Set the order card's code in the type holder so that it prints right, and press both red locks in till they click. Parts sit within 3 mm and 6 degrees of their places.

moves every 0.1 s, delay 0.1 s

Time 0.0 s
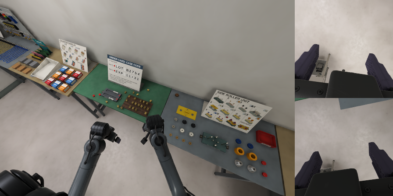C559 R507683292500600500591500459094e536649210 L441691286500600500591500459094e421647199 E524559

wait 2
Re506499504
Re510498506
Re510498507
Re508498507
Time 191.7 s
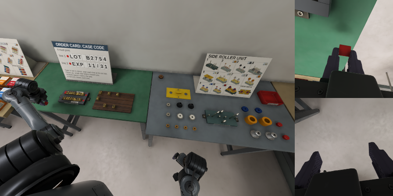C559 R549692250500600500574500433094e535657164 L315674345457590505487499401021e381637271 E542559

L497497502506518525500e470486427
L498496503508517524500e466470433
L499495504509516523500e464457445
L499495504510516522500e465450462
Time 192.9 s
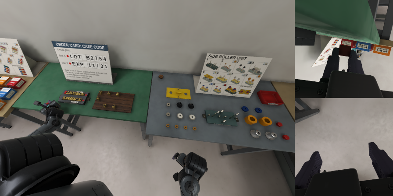C559 R549692250500600500574500433094e535656164 L315683347425537555441500420021e362619241 E542559

Le505507500
L499501500
hold
hold
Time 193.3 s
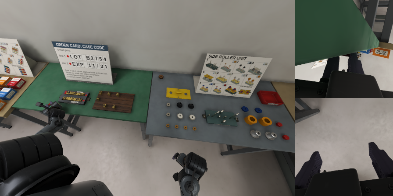C559 R549692250500600500574500433094e535657164 L315685347425537555441500419021e364621241 E542559

L500501500
L500502500500500499516
hold
hold
hold
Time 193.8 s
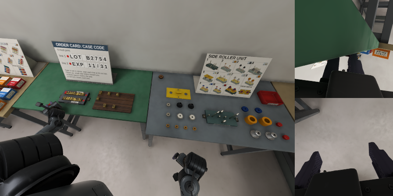C559 R549692250500600500574500433094e535657164 L315685347426538555441501419021e364621241 E542559

hold
hold
L500498501
L500492501499500500500e502501494
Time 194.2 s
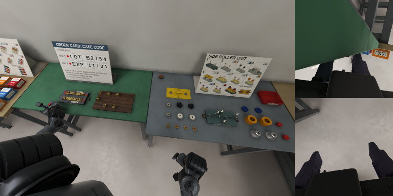C559 R549692250500600500574500433094e535657164 L315685347426538555441501419037e364621241 E542559

L500485501498500498500e505503487
L499479501494500491500e508505481
L498476502490500486500e513512483
L497482502488500483500e522526497
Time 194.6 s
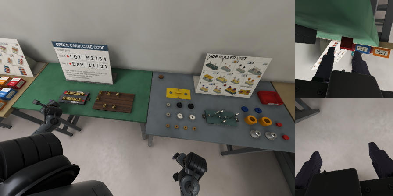C559 R549692250500600500574500433094e535657164 L315678348429548552441500419037e367624235 E542559

L497494502486500482500e529537518
L498500501485500481500e533540539
L499505500484500479500e530532560
L498511500482500475500e520515580
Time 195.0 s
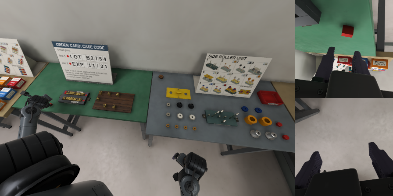C559 R549692250500600500574500433094e535657164 L314675348446575539441500419037e380639250 E542559

L498514500480500472500e508494590
L499510501479500472500e497473587
L501504502480501472500e486457570
L502500501484501478500e480456544
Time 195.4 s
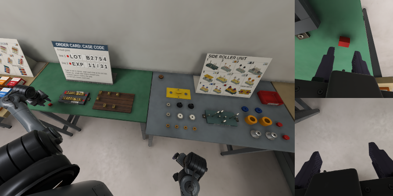C559 R549692251500600500574500433094e535656164 L313680348482598513441501419037e380630285 E542559

L501499500489501487500
L500500499494500494500
L500499499
hold
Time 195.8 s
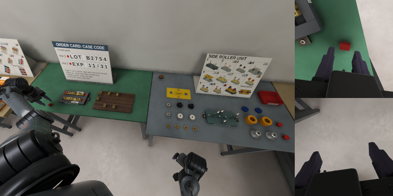C559 R549692250500600500574500433094e535657164 L314681349501600500440501420037e375621291 E542559

hold
hold
hold
L499505501
L499510501
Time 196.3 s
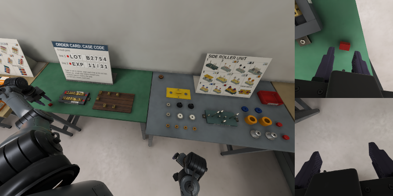C559 R549692250500600500574500433094e535657164 L314681349500600500441500419037e375621291 E542559

L499513500
L499513500
L499509500
L500505500500500500463
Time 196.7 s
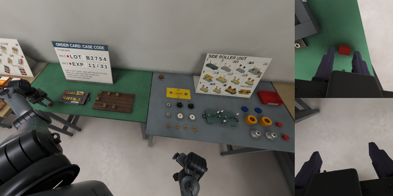C559 R549692250500600500574500433094e535657164 L313686349500600500441500420037e374620290 E542559

hold
hold
hold
hold
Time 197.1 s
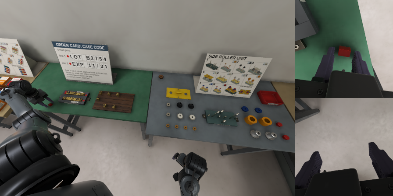C559 R549692250500600500574500433094e535657164 L313687349500600500441500420027e374620290 E542559

hold
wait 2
L500499500
L501492501
L504485503501498500500
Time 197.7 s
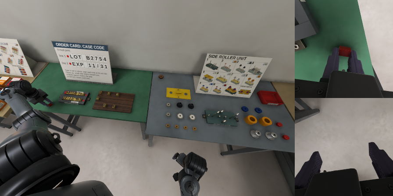C559 R549692250500600500574500433094e535657164 L313686349501600500441500420021e374620290 E542559

L513481508502490499500
L524480513504481498500
L536486519505474498500
L541493522506471497500
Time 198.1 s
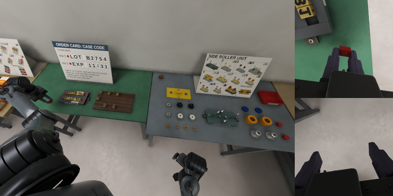C559 R549692250500600500574500433094e535657164 L323677354501600506463506407021e385628294 E542559

L533497518505477497500
L520499511503485498500
L509500505502492499500
L503500502
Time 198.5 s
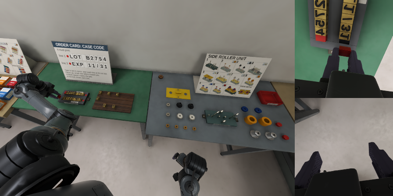C559 R549692250500600500574500433094e535657164 L333677360502599512487512402021e395634296 E542559

hold
hold
L500506499
L502511499
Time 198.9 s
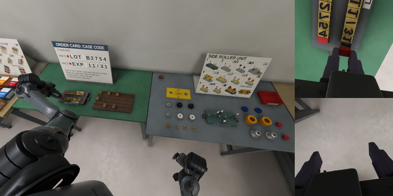C559 R549692250500600500574500433094e535657164 L333677360502599513488513402021e395634296 E542559

L502511499
L501508500
L499504499
L499502498499500500500
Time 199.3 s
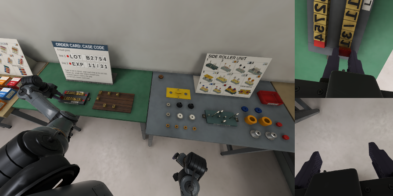C559 R549692250500600500574500433094e535657164 L334681360502599513488513402021e395635295 E542559

L500502499496500501500
L500503500492500501500
L500504500492500501500
L500504500493500501500
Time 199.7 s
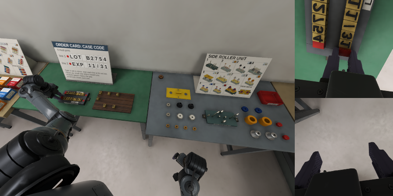C559 R549692250500600500574500433094e535657164 L334682360501600505488505401021e392633295 E542559

L500504500
L500503500
L500502500500500500500
hold
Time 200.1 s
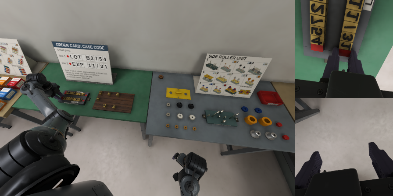C559 R549692250500600500574500433094e535657164 L334683360500600501488501401021e391632295 E542559

hold
L500500500500500500510
L500500500500500500508
hold
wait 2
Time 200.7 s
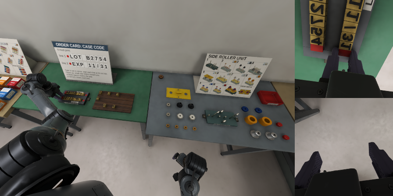C559 R549692250500600500574500433094e535657164 L334684360501600500488500401029e391632295 E542559

hold
L500498500
L499495500
L499493500
L500493500
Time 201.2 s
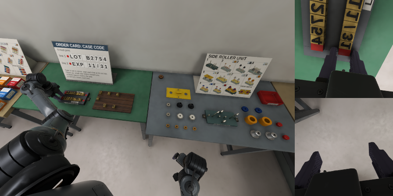C559 R549692250500600500574500433094e535657164 L334682360500600500488500401029e391632296 E542559

L500495500
L500497500
hold
hold
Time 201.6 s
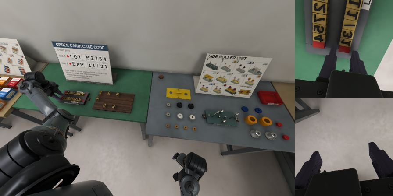C559 R549692250500600500574500433094e535657164 L334680360501600500488500401029e391631296 E542559

L500500500500500500471
hold
hold
hold
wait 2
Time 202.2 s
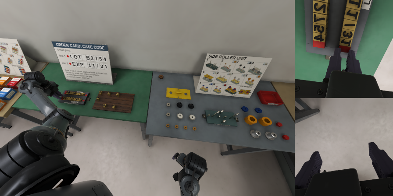C559 R549692250500600500574500433094e535657164 L334680360501600500488500401000e391631296 E542559

hold
hold
L500502500
L500504500
L500506499
